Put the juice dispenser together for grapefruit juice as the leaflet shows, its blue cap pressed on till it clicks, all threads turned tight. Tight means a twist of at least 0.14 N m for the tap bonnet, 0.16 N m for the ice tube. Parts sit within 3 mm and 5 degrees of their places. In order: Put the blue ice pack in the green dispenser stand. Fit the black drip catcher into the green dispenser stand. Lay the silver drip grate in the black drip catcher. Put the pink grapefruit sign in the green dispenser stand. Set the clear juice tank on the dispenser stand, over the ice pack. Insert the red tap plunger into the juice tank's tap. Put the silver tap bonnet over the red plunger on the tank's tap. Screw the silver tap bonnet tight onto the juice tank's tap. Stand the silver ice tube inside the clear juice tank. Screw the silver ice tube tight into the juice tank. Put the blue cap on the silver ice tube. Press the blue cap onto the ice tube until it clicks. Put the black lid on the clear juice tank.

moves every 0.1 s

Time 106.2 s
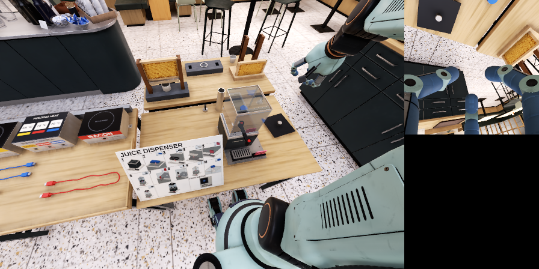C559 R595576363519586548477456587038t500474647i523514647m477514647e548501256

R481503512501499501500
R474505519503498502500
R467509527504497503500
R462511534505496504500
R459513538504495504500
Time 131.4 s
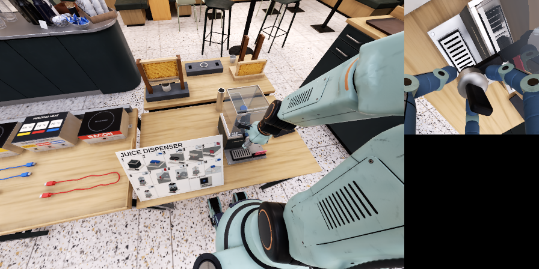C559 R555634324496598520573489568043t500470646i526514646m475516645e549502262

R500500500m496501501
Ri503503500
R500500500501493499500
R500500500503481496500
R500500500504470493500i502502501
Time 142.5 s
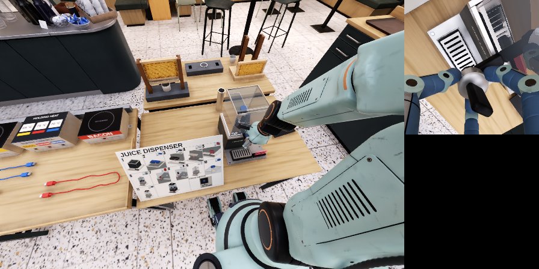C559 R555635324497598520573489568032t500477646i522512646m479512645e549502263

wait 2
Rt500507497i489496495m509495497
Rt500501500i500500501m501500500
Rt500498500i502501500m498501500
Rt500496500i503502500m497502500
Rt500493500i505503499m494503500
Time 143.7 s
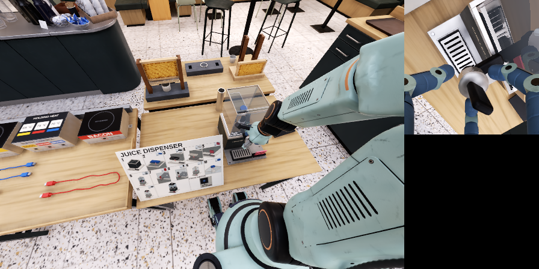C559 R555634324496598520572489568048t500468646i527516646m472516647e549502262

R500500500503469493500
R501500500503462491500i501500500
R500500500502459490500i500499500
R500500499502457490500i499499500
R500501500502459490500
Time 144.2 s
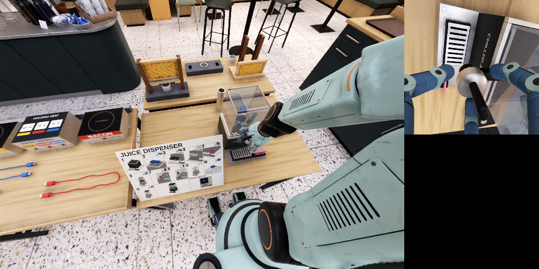C559 R555634324496597523506477597049t500468646i529516646m472516647e549501261

R500501500501465492500
R500500500500475494500
R500500500498488497500
Rt500504500i496498500m505498500
hold
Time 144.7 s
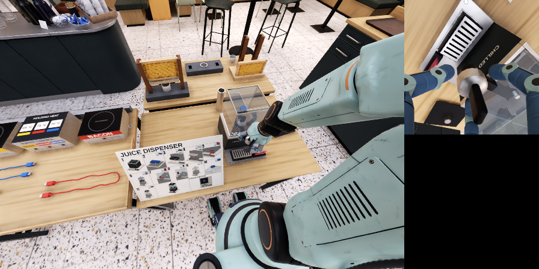C559 R555634324496598521468479592047t500468646i527516646m473516647e549502262

Rt500504500i496498500m505497500
Rt500504500i496498500m504497500
Rt500504500i496498500m500499500
Rt500504500i496498500
Rt500504500i496498500
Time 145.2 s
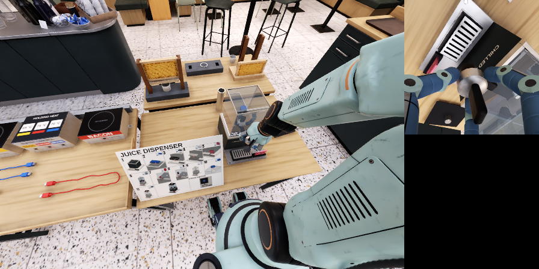C559 R555634324496598521469479593036t500475647i522513647m476514647e549502262

Rt500502499i497498499m505497498
Rt500507497i490494495m513493495
Rt500512494i483490491m520489491
R500500500499507501500t500512495i484491492m518490492
R500499500499519504500t500509497i487493494m514492494
R500499500499531506500t500508497i487494494
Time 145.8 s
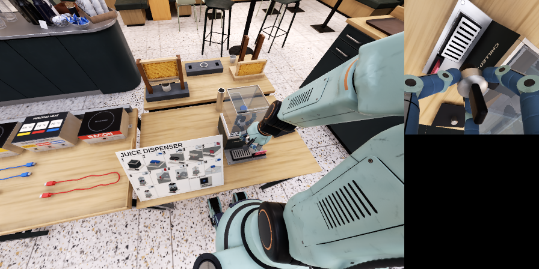C559 R555634324496598520481479596033t500476646i521511646m478513646e549502262

R500500500498539508500
R500500500498542509500
R500499500499543509500
R499499499499540509500
R500500499499535508500i484495493m511492495
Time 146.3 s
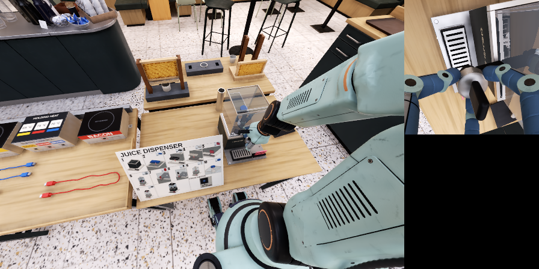C559 R555634324497598520555485582033t500476646i523511647m480513645e549502263

R500500500499525506500t500505498i492498497m505496498
R500499500500512503500t500501500i499500500m500500501
Rt500498500i502501500m498501501
Rt500496500i503502500m496502501
Rt500494500i505504499m494503500
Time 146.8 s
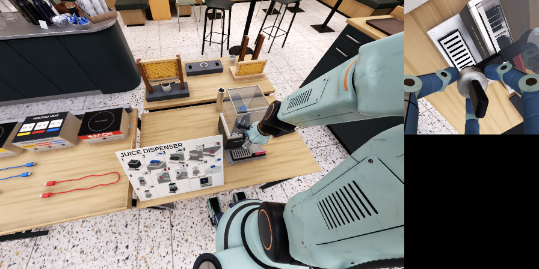C559 R555634324497598520573488567038t500474646i525512647m477514646e549502262

Rt500494500
Ri502503500
Ri502503500
R500500501501493499500
R500500500502481496500i501503500
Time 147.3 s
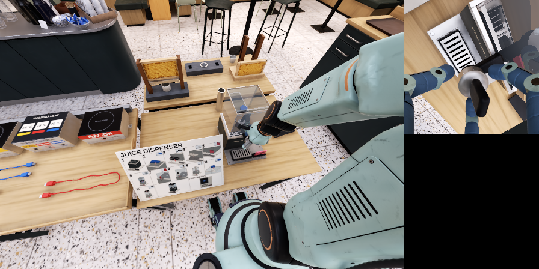C559 R555634324497598521572488568048t500468646i528516646m473517646e549502262

R500500500503470493500
R500500500503462491500i500501500
R500501499502458490500i500499500
R500501499502457490500
R500500500502460491500
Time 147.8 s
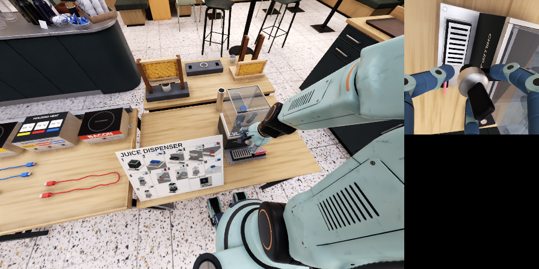C559 R555634324496597523506477597049t500468646i529517646m472517646e549501262

R500500500501465492500
R500500500500475494500
R500500501498489497500
Rt500504500i496498500m503498500
hold
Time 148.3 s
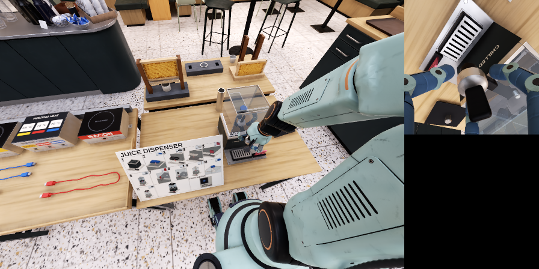C559 R555634324496598521469479593049t500468646i529517646m473517646e549502262

Rt500504500i496498500m503498500
Rt500504500i496498500m503498500
Rt500504500i496498500m503498500
Rt500504500i496498500m503498500
Rt500504500i496497500m503498500
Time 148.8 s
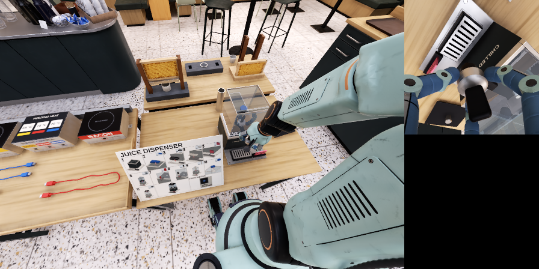C559 R555634324496598521469479593035t500475647i522513647m477514647e549502262

Rt500502499i496497499m503498499
Rt500508497i489493495m511493496
Rt500513494i482490491m517490491
R500500500499506501500t500514494i482489490m518489491
R500500499499518504500
R500500499499530506500i482490491
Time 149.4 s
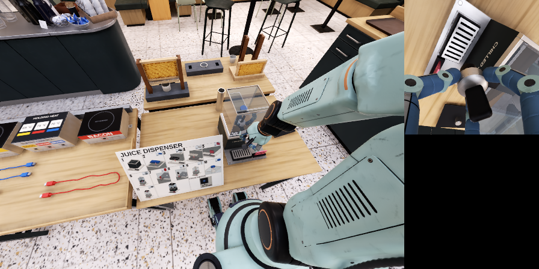C559 R555635324496598520487479597032t500476646i521512646m479514646e549502263

R500500500498539508500i482491491
R500500500498542509500
R500500500499543510500
R500500500499541509500i480492490m514488492
R499499500499536508500
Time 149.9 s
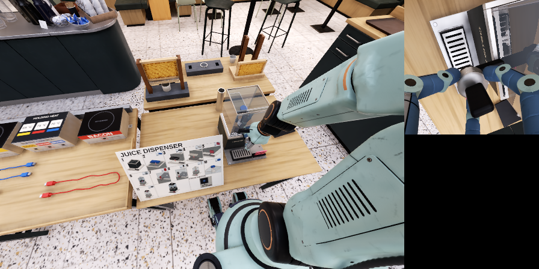C559 R555635324497598520561486578032t500476646i522511646m481513644e549502263

R499499500499525506500t500507498i489496496m507494498
R500499500500511503500t500501500i499500500m500500501
Rt500498500i502501500m498502501
Rt500497499i503502499m496503500
R500500500500500500500t500495499i505504499m494503500
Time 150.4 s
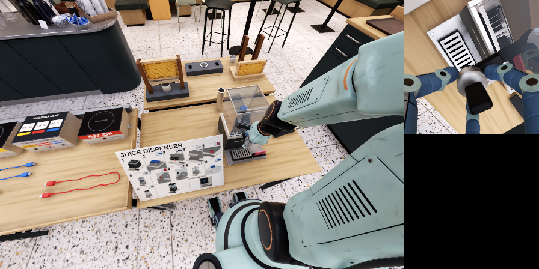C559 R555635324496598520573489568039t500473646i525512646m478515645e549502263

Rt500494500m494502501
Ri503503500
Rt500498501i502503501
R500500500501493499500
R500500500503481496500i502503500
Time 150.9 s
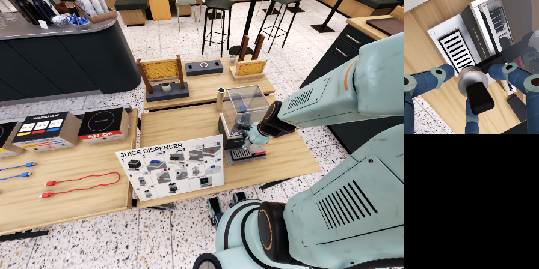C559 R555635324496598521567487573049t500467647i528517647m473517646e549502262

R500500500503470493500i501501500m499500500
R500500500503462491500
R500500499502459491500i499499500
R500500499502457490500
R500500500502459490500
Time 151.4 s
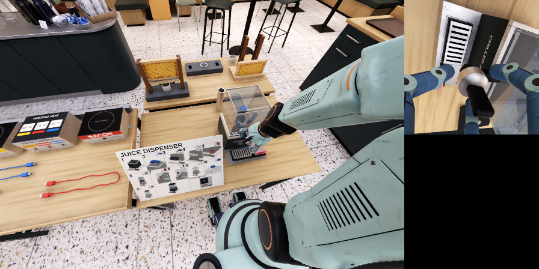C559 R555634324496597523498477597049t500468647i528517647m472517646e549501262

R500500500501465491500
R500500500500476494500
R500501501498489497500
R500501501498497499500t500506500i496497500m503498500
hold
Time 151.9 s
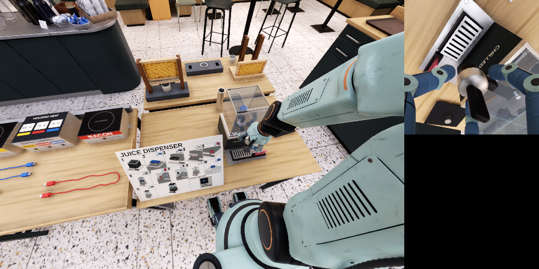C559 R555635324496598521468479593045t500471647i527515647m473516646e549502263

Rt500506500i496497500m503498501
Rt500506500i495497500m503498501
Rt500506500i495498500m504497500
Rt500501500i495498500m505497500
Rt500502499i499499499m501499499
R500500500t500508497i492495497m508495497
Rt500514495i485491493m515491493
Rt500518492i480488489m520489490
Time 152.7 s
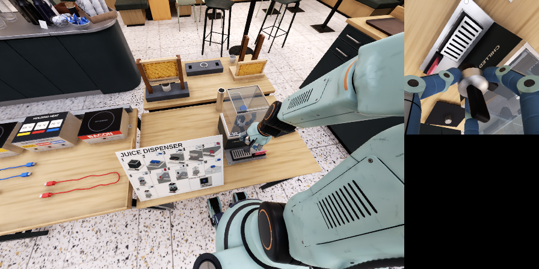C559 R555635324496598521469479593033t500477647i521512647m478513647e549502263

R500500500500507502500
R500499500499519504500t500516493
R500499501498530506500
R500499501499538508500i480490490
R500499500499543509500
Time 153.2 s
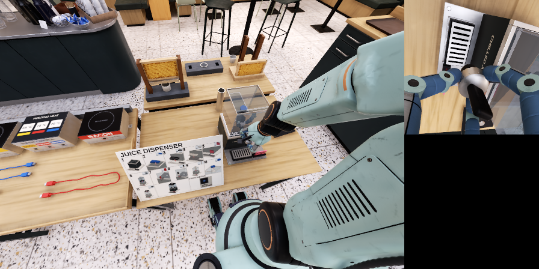C559 R555635324497598520519481596032t500478646i523511647m480514646e549502263

R500499500499544510500
R500500501499540509500i478491489m516488492
R500499500499535508500
R499499500499524506500
R499499500499512503500t500513494i480494491m512490495
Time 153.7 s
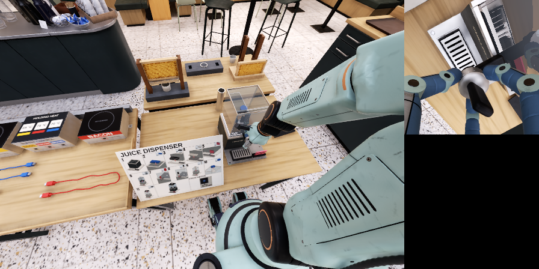C559 R555635324497598520571488569032t500478647i523511647m480513645e549502263

R500499500500503501500t500512495i481495492m510491496
R500499500t500513494i479493490m512490495
Rt500515494i477492489m514489494
Rt500509497i487495495m509494497
Rt500501500i499499500m501500500
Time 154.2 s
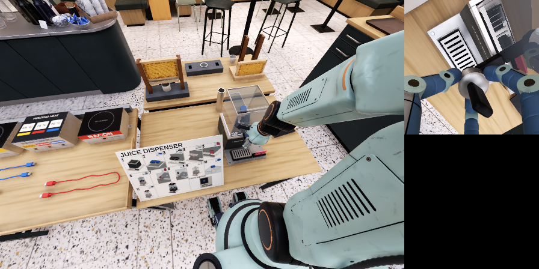C559 R555635324497598520573489568033t500477647i523512647m479512646e549502263

Rt500498500i502501500m499501500
Rt500496500i503502500m497502500
Rt500491499i506504499m493504500
Ri505504499m492505500
Ri503503499m496502500
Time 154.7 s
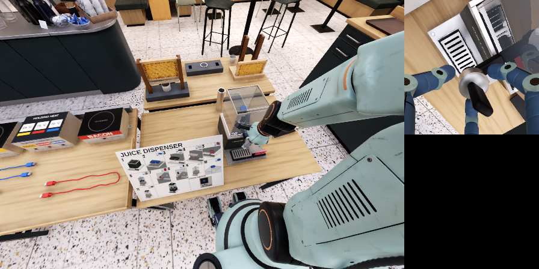C559 R555635324496598520573489568049t500468646i528515647m471517646e549502263

Ri501502500m500500501
R500500501501494499500
R500500501503482496500
R500500500503471493500i501501500
R500500499503464492500
